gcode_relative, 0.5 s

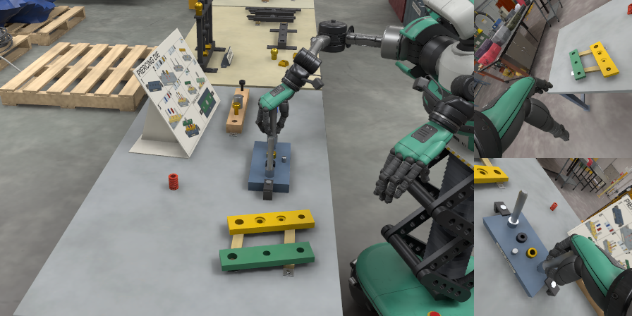R 598 -118 88, 0 0 -100, 100 10 0, 12, tips 15 31 124, 23 57 125, 6 59 125, -10 43 56, -22 42 51. L 499 397 214, 0 0 -100, -98 -19 0, 96, tips 15 12 123, 21 -106 124, 4 -106 125, -13 -107 122, -28 -104 102. Base. Camera 1046 1140 782, -22 -83 -51, -97 26 0

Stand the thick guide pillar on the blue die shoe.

T1 G91 G1 X-1.1 Y-0.4 Z-11.6 A0.1 B0.4 C-0.5 S0.2
T1 M100 (thumb) 0.8 1.4 -1.3
